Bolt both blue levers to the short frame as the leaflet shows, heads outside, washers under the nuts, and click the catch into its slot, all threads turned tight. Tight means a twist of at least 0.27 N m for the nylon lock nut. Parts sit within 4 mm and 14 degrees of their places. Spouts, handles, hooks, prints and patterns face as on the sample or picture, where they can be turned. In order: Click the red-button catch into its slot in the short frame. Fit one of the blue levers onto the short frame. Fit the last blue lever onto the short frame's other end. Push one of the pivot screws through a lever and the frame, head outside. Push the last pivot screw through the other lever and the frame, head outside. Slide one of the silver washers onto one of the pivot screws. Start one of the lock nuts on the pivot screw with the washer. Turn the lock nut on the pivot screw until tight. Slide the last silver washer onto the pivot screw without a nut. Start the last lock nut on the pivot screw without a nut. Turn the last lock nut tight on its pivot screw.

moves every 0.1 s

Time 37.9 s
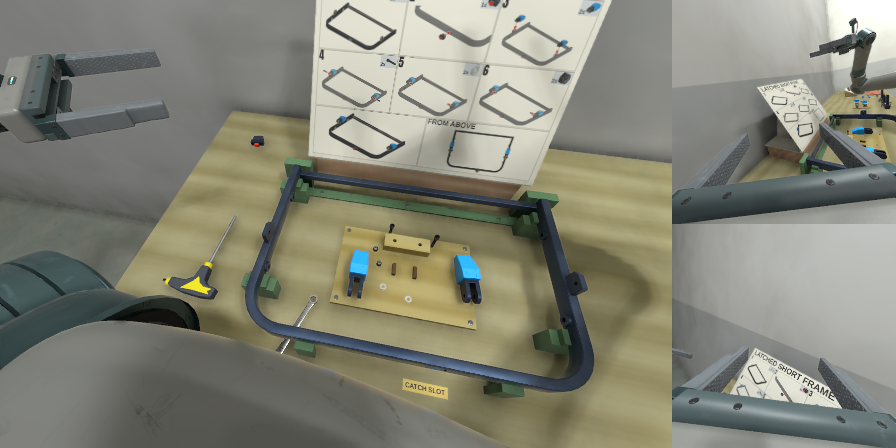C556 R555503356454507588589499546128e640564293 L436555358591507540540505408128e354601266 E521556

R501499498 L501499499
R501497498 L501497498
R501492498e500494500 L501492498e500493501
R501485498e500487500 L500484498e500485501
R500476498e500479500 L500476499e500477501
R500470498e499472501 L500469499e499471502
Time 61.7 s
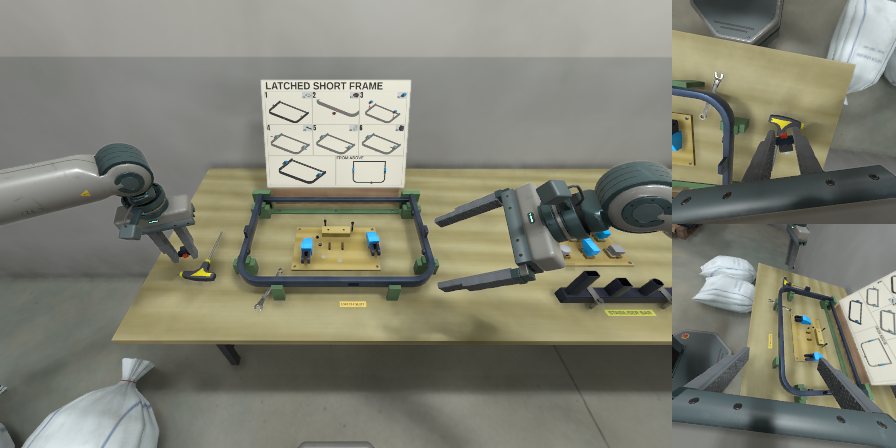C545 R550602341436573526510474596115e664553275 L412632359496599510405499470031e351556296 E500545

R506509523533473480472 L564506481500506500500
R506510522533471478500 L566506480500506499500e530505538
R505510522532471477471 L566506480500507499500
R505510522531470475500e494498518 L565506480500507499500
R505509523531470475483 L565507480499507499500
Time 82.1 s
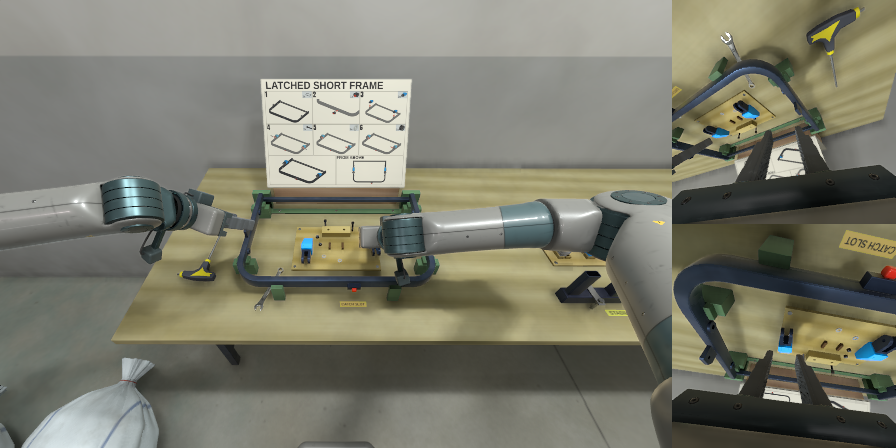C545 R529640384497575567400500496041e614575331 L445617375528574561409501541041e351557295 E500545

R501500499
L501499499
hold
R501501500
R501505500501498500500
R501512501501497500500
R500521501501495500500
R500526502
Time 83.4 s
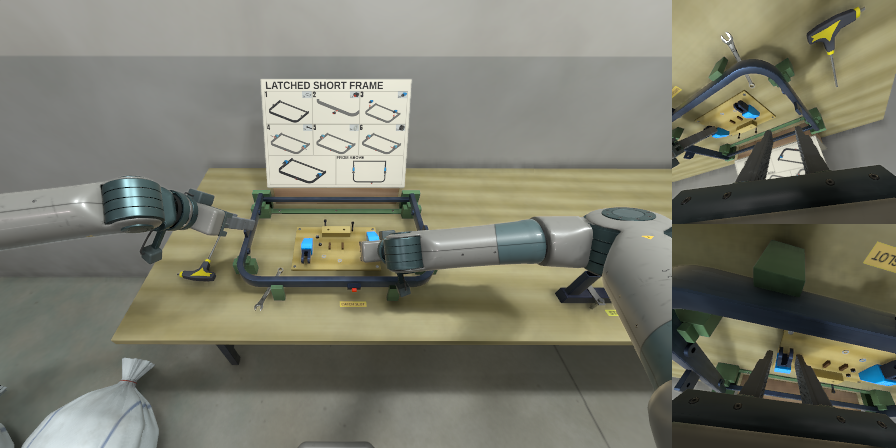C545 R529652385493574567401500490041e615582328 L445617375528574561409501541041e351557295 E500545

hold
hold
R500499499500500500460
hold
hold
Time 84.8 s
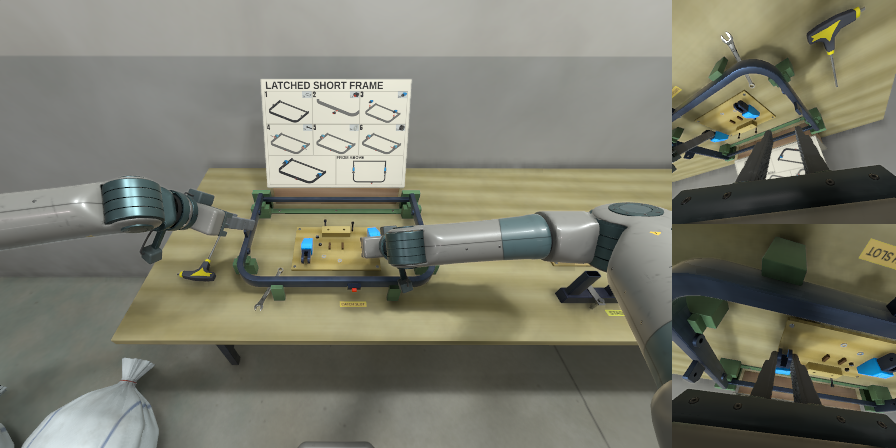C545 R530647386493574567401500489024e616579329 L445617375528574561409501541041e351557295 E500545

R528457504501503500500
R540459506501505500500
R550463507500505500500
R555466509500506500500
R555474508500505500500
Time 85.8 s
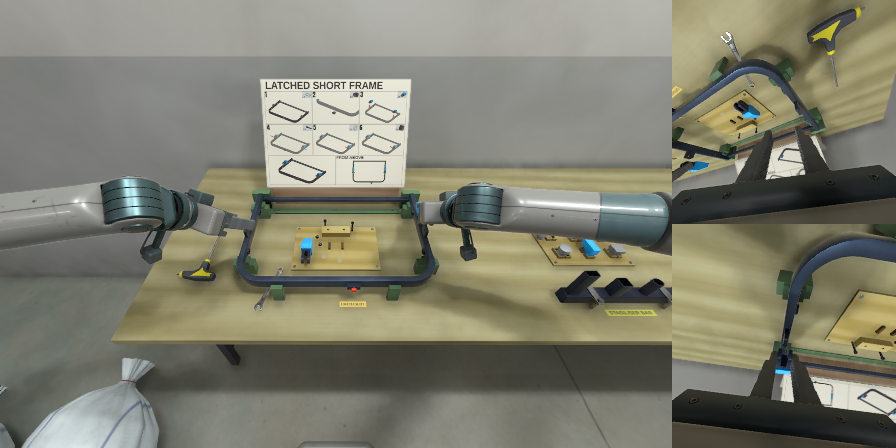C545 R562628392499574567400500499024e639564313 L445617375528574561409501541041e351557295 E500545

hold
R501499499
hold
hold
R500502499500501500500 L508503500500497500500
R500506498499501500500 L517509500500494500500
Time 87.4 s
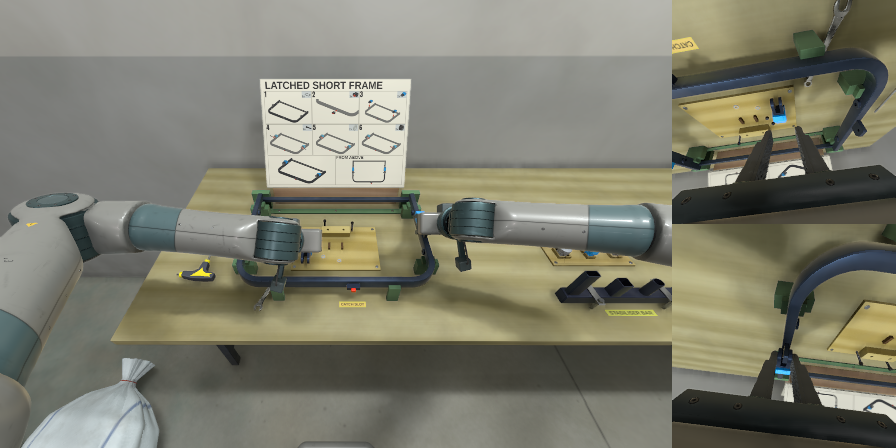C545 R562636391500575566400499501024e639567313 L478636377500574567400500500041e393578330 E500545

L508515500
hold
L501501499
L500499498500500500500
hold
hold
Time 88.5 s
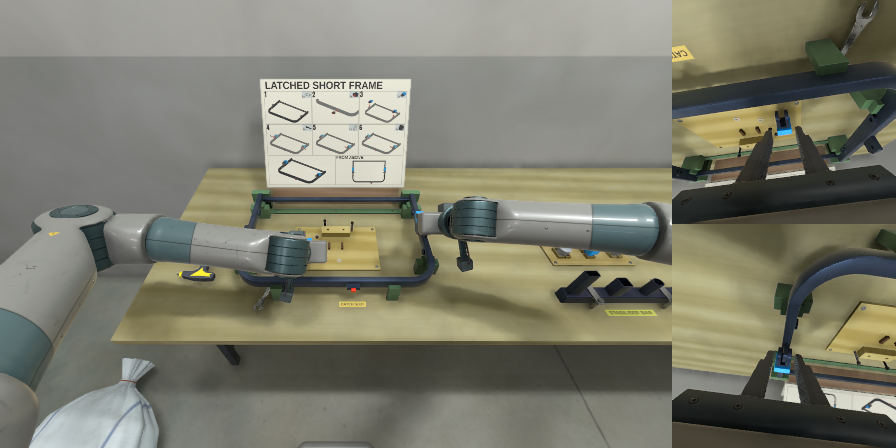C545 R562634389500575566400499501038e639566313 L480646377499574567400500500041e396584330 E500545

R500468479 L499525499
R499461476 L500518499
R499461477 L500511499
R499467481
R500476487
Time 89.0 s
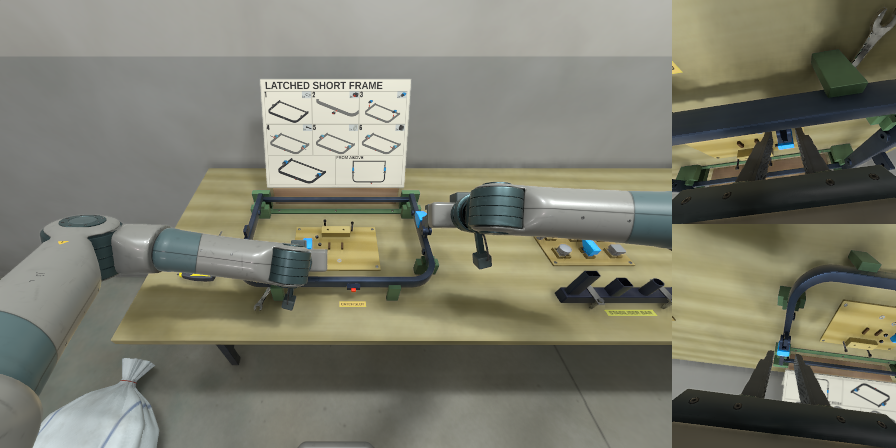C545 R562620380500575566400499501038e643560310 L480652378499574567400500499041e396588329 E500545

R499487492
R499494496
hold
L499499499500500500460
hold
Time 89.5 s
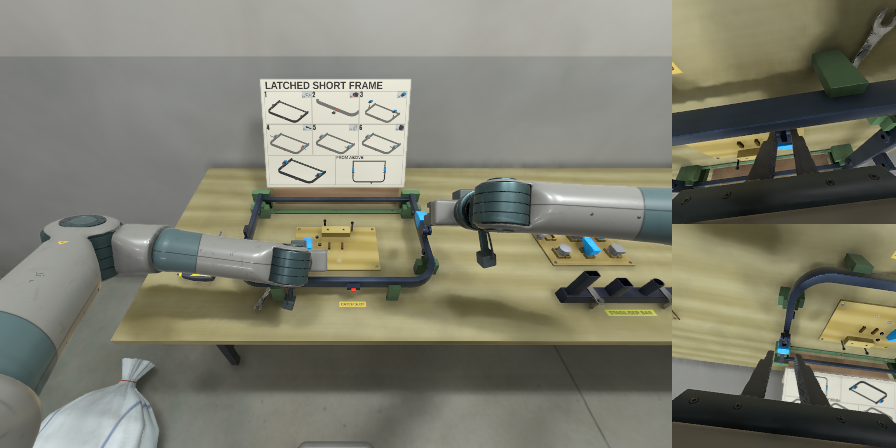C545 R562618379500575566400499501038e643558310 L480652377500574567400500500023e396588329 E500545

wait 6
R498498499 L498499499
hold
hold
hold
hold
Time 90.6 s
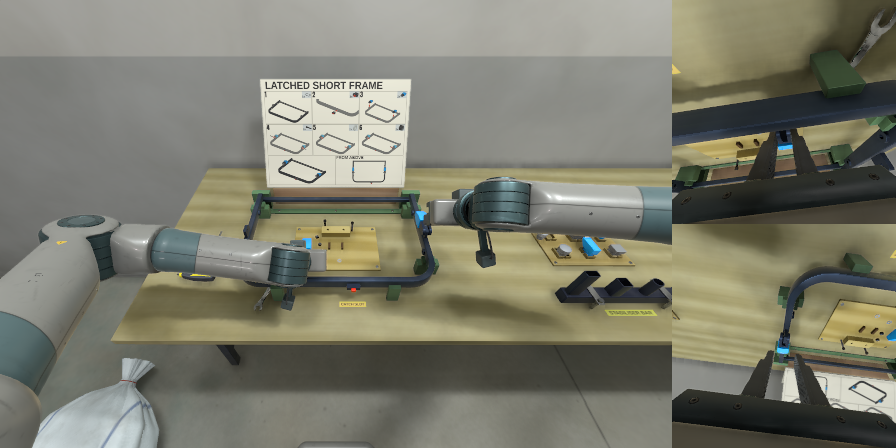C545 R562618379500575566400499501038e643558310 L479652377500574567400500500023e396588329 E500545

L499492499
L499484499
L495472501
L488464503
L476461507
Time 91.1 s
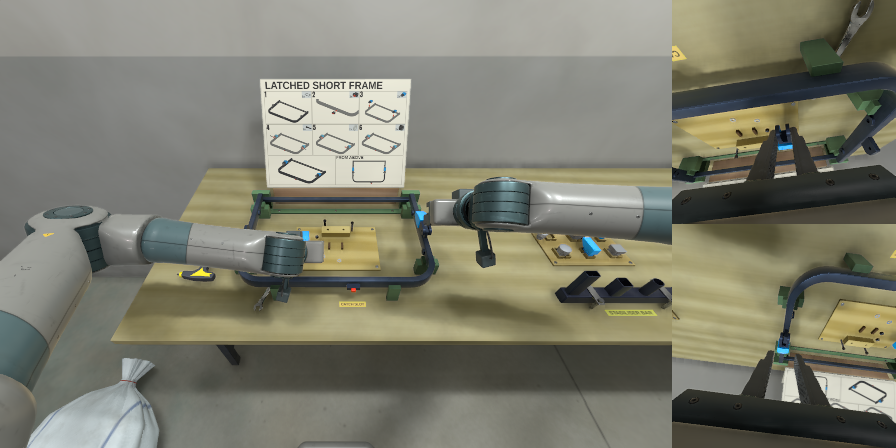C545 R562618379500575566400499501038e643558310 L477643378500574567400500500023e394583330 E500545

R499499499 L464464510
L455468513
L449471516
L447474516
L446476517
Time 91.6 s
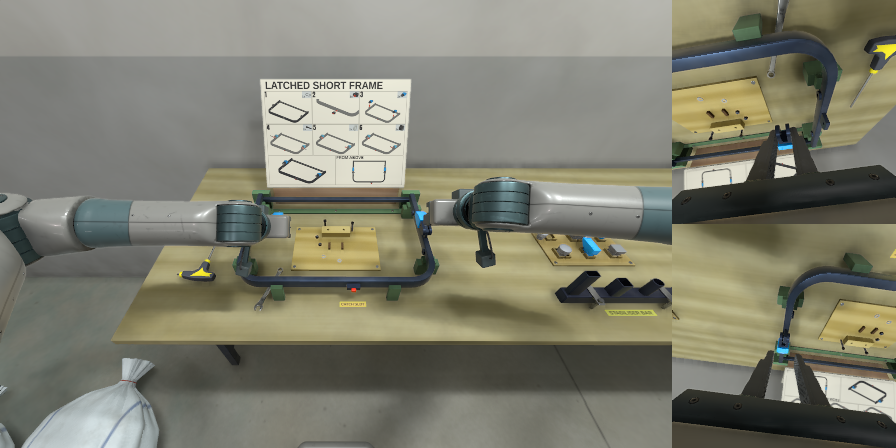C545 R562618379500575566400499501038e643558310 L458631384500575567400500500023e378572322 E500545

L447482516
L449490515
L459497512
L470500509
L484501505
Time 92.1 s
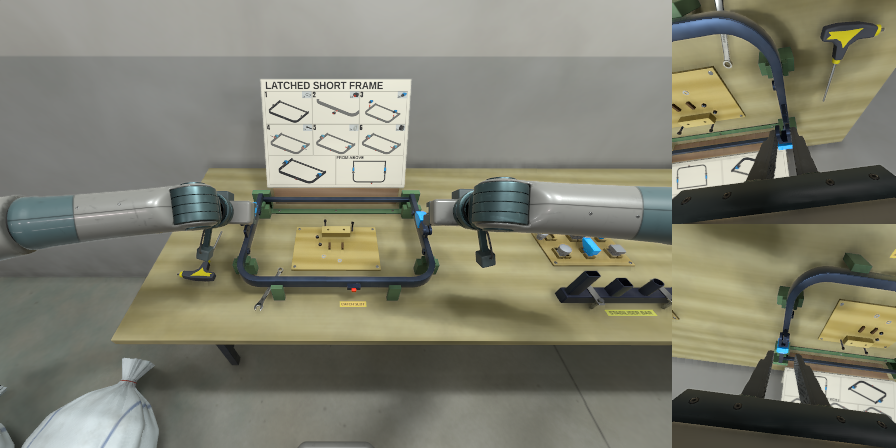C545 R562618379500575566400499501038e643558310 L441628390500574567400500500023e364566311 E500545

hold
hold
hold
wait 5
R489501506500496500500 L501502499500499499500
R476504513501492500500 L501506498499499499500
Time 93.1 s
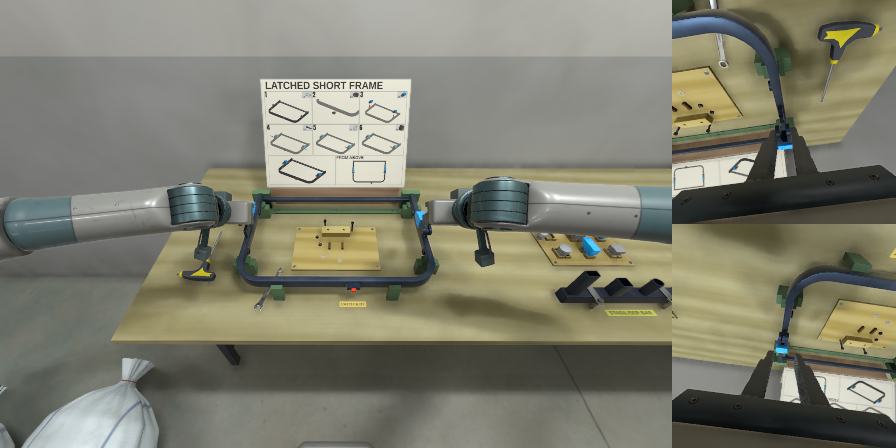C545 R560618380499575566400499499038e643558311 L439629390500575567400500499023e363566310 E500545

R459508522502488500500e478504524 L500510498
R448511528503485500500 L500513499
R440512531503482500500 L500514499
R438513532503482500497 L500513499
R439515532503483501500 L500510497
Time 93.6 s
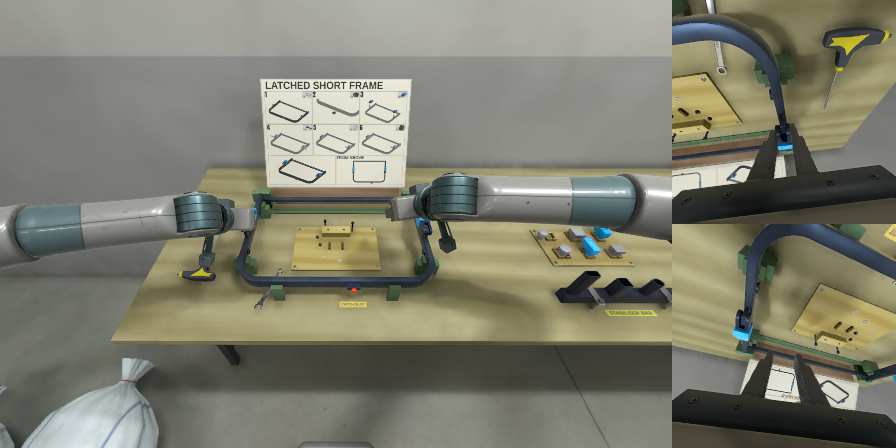C545 R538623392484573566403500476035e631561322 L439634390500575566400501499023e364569310 E500545

R442519531503484501500 L500507497
R444527529502486501493 L500505496
R449533527502488501489
R456532523502491501500 L501500497
R466526517502493501500
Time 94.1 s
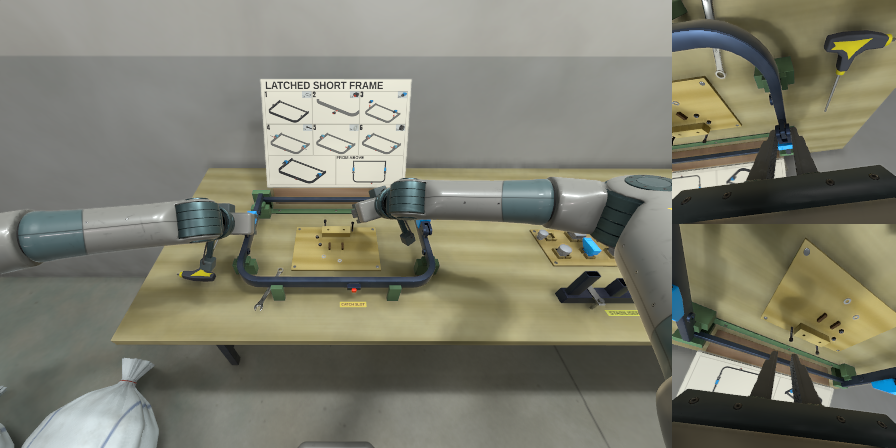C545 R517634403472572564409500460024e615569332 L439636389500575567400501499023e364570309 E500545

R480515510 L501499497499500500500
hold
R498500500
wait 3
R501499499
R502499499
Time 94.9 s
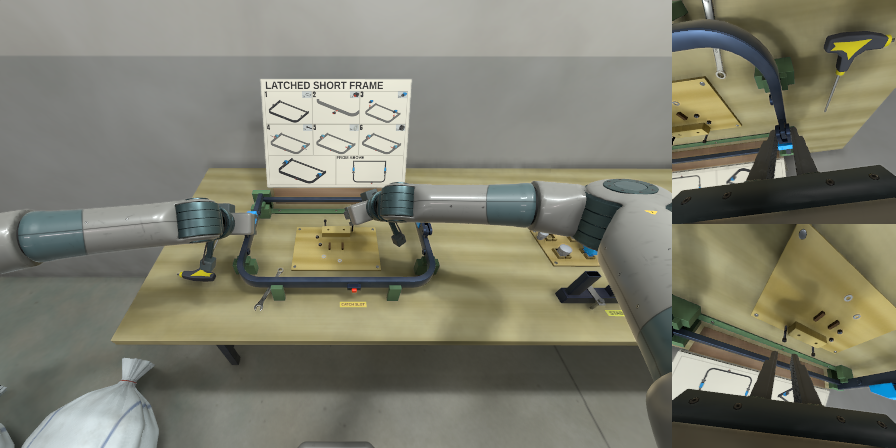C545 R512638406469571564410500457024e610572334 L439636389500575566400501499023e364570309 E500545

hold
hold
hold
R501501499 L501500498499500500515
R501505500 L501499497
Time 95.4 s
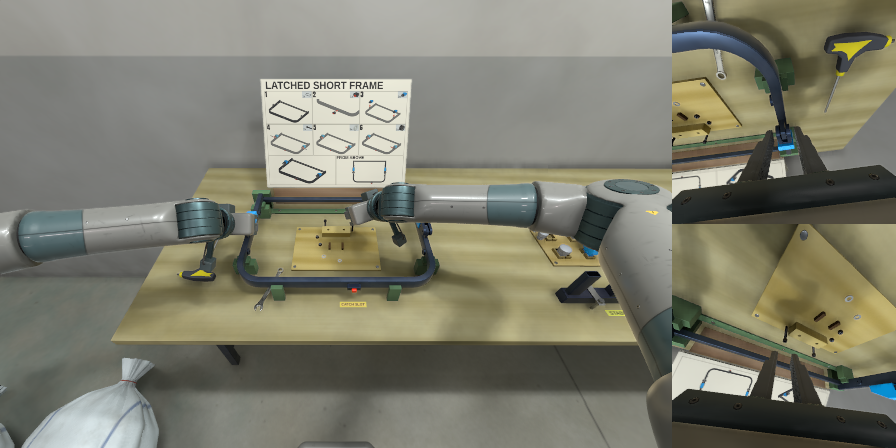C545 R512639406469571564410500457024e611572333 L439636389500575566400501499038e364570309 E500545

R502511501 L500494495
R502516501 L500488492
R502518500 L500478485e494487497
R501516499 L501468480e494483497
R500511499 L501461476e493479496
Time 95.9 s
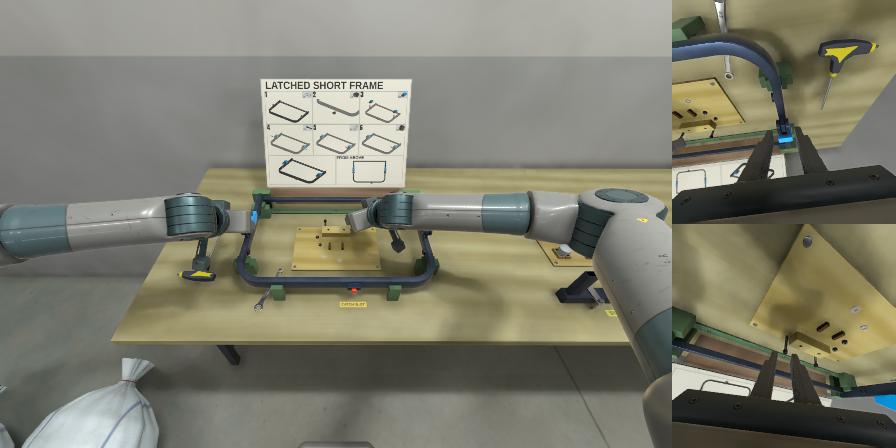C545 R512645407469571564410500456024e610576333 L439631385500575566400501499038e362567308 E500545

R500507499 L501460477
L500467481
L500476487
L501487492
hold
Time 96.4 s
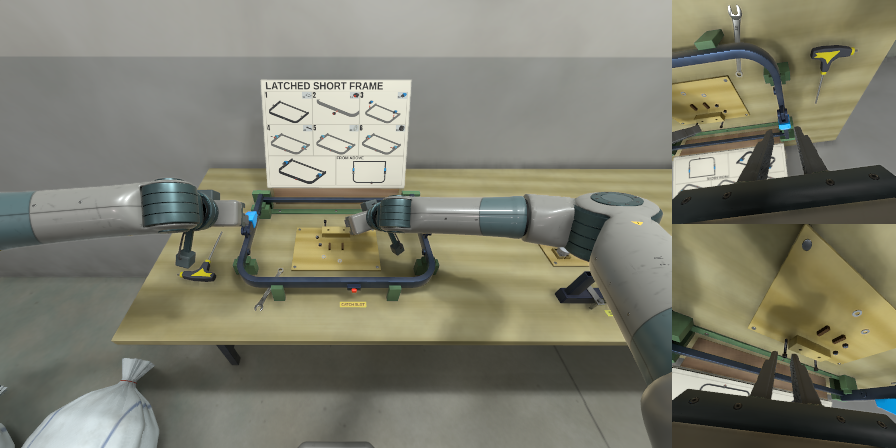C545 R512647407469571564410500457024e610577333 L439618378500575566400501499038e360561306 E500545

L501498498
R501499499500500500476
hold
hold
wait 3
R500494499
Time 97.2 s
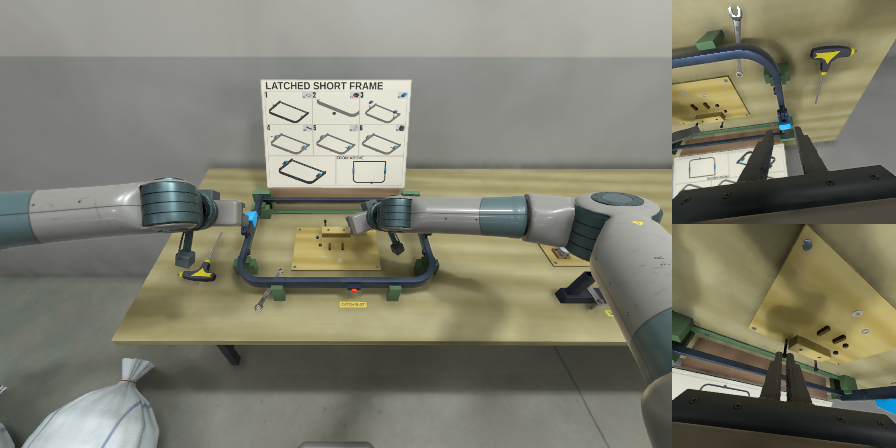C545 R512647407469571564410500457008e610577333 L439618378500575566400501499038e360561306 E500545

R500488499
R500478499
R502471499
R504468497497503502500e505476503
R508469495493507504500
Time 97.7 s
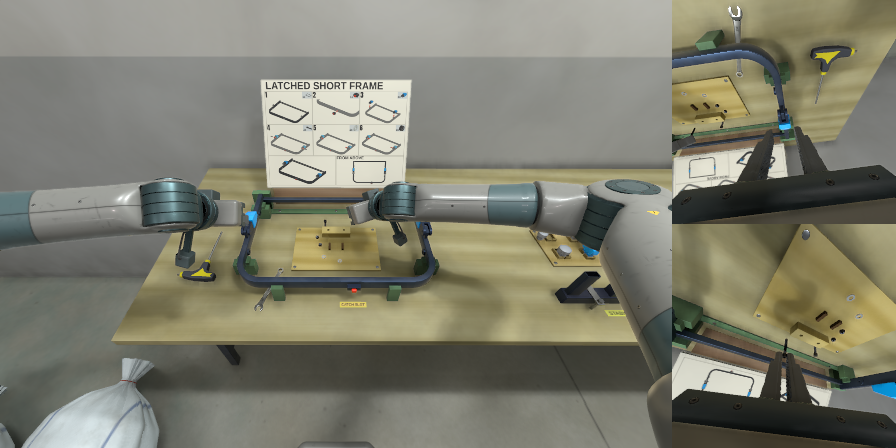C545 R513637407470571563409498458008e611572333 L439618378500575566400501499038e360561306 E500545

R515475491487513508500
R521481488482518511500
R526485486478522514500
R528487485476523515500
R530488485476524515500
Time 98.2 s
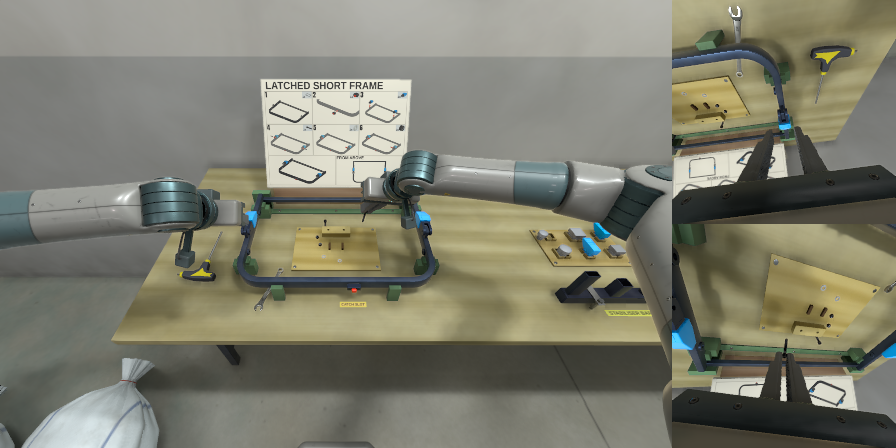C545 R522630402472582549404474489008e617564332 L439618378500575566400501499038e359561306 E500545

R532489485476524515500
R535493485475524515500
R539496486475524516500
R543499487475525516500
R544499487476525516500
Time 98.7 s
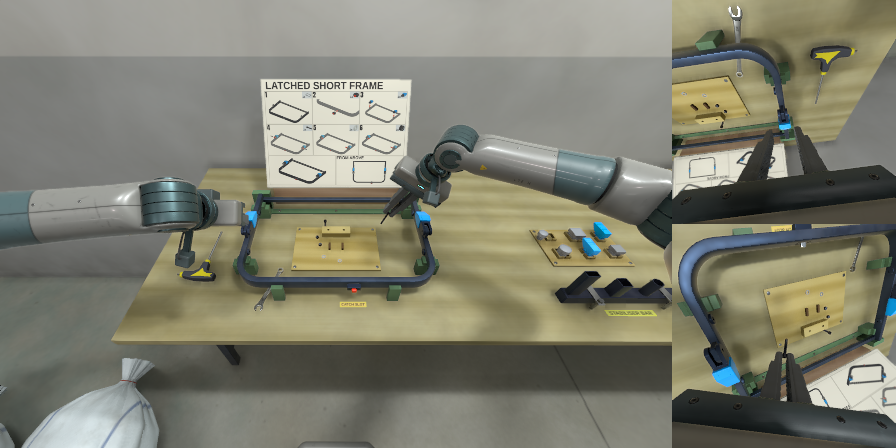C545 R538628397466590528416458535008e627563325 L439618378500575566400501499038e359561306 E500545

R545499487475525516500
R544499487475524515500
R544499488475524515500
R544498488476524515500
R544499488476525516500
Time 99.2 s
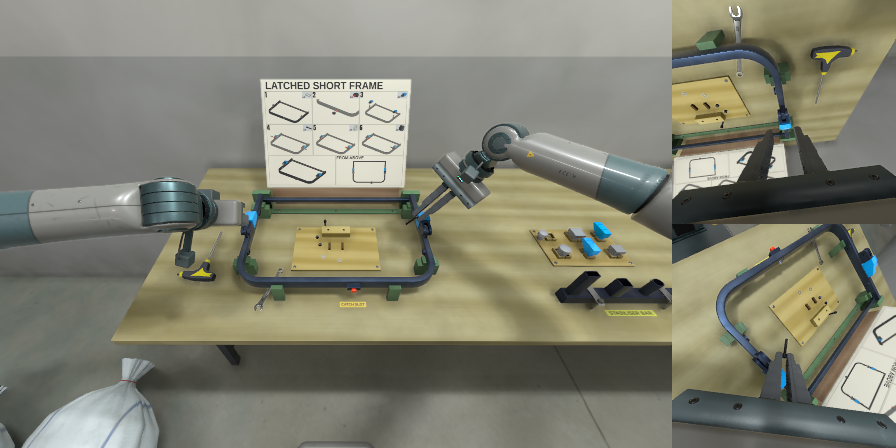C545 R557628392453588510446463576008e637565316 L439618378500575566400501499038e359561306 E500545

R544498489476525516500
R543498489475525516500e515504482
R542498490476524515500
R538502491478522514500
R534509493481519512500
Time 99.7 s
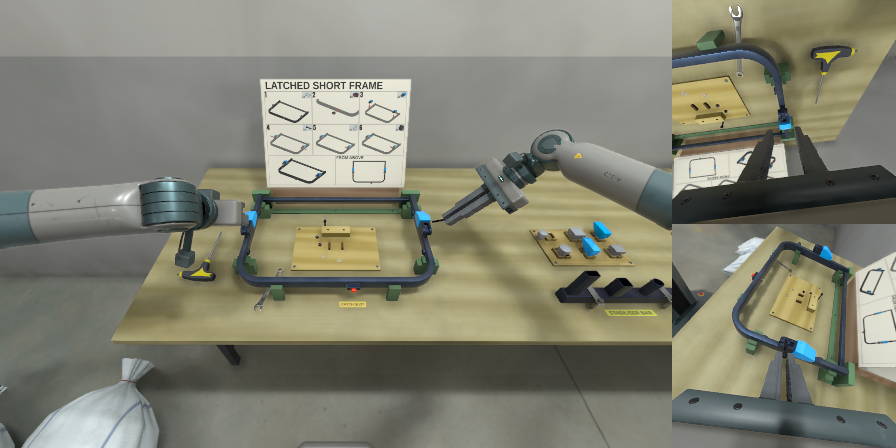C545 R575628388436577500484487598008e644567307 L439618378500575566400501499038e359561307 E500545

R526518495485515509500
R519526497489511507500
R511525498493507504500
R507520499496504503500 L499499499
R503510499498502501500
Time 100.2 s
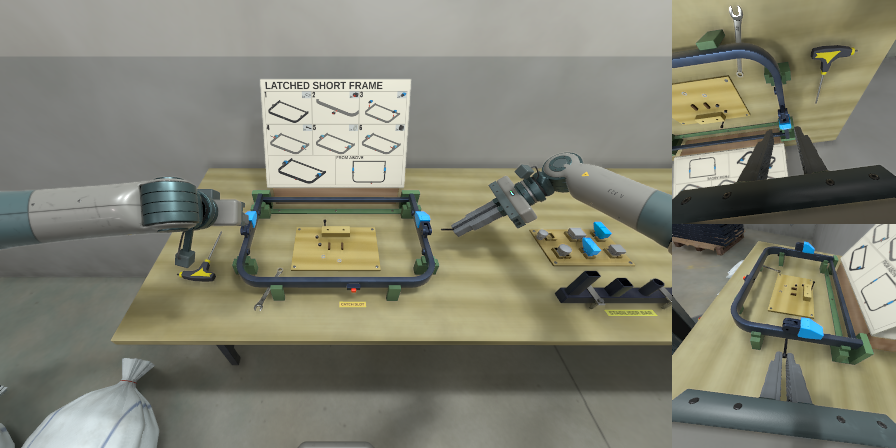C545 R582637387429571499498500600008e644573305 L439618378499575566400501499038e359561306 E500545

hold
R500500499
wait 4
R499499499
hold
hold
R498499499
R496499499
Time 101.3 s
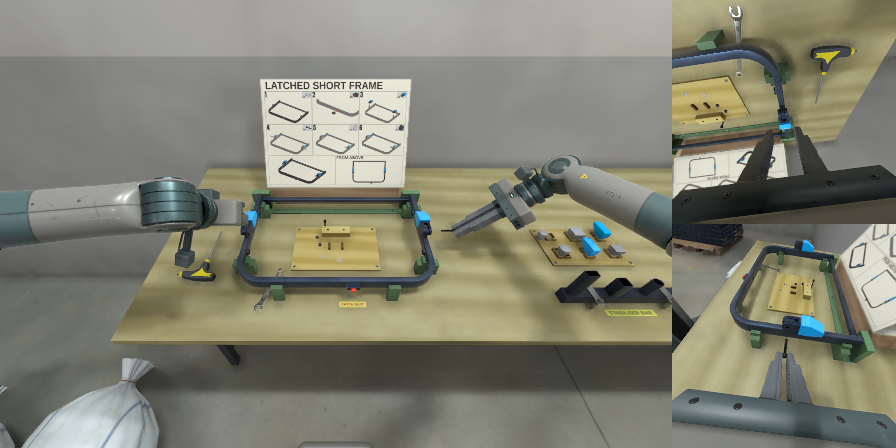C545 R582638387429571499498500600008e644574305 L439618378499575566400501499038e359560306 E500545

R494498499
R493498499
R493498499
R492499498500500501500
R492499498
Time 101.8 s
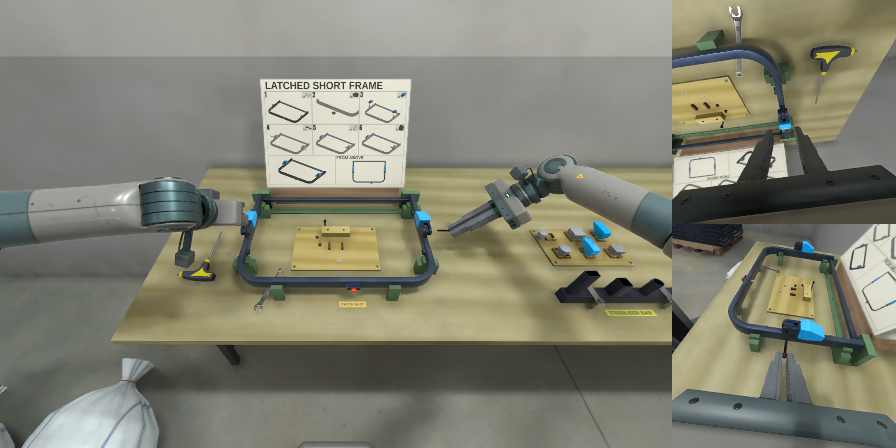C545 R579638387429570499498500600008e644574306 L439618378499575566400501499038e359560306 E500545

R492499498
R493499499
R493499499
R492499498
R492498498
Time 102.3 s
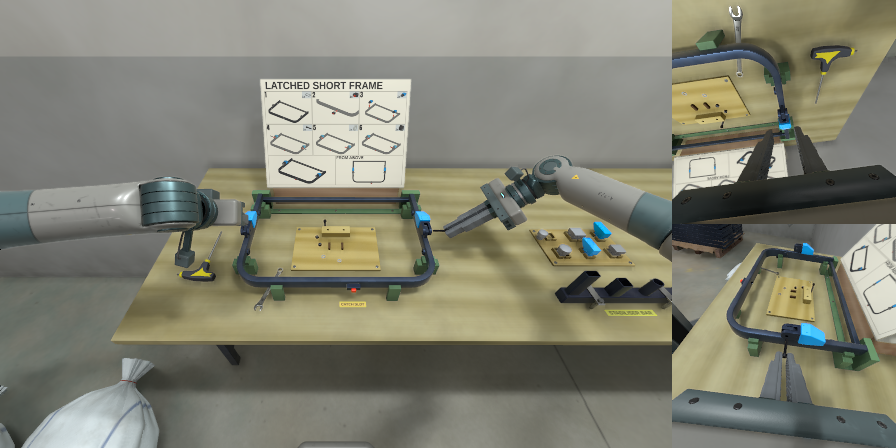C545 R576638387429570498498500600008e643575306 L439618378499575566400501499038e359560306 E500545

R492498498
R493499499
R492499499
R492499499
R492499499
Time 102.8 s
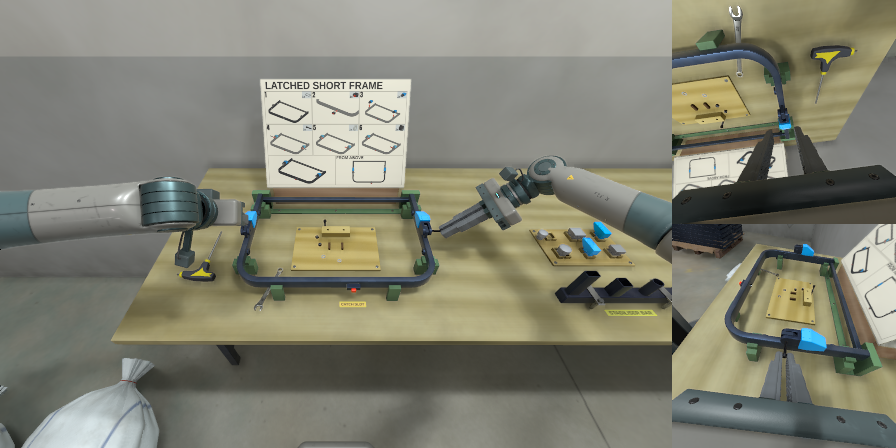C545 R573638387429570498498500600008e643575306 L439618378499575566400501499038e359560306 E500545

R493499499
R493499499
R493499499
R493499499
R493499499
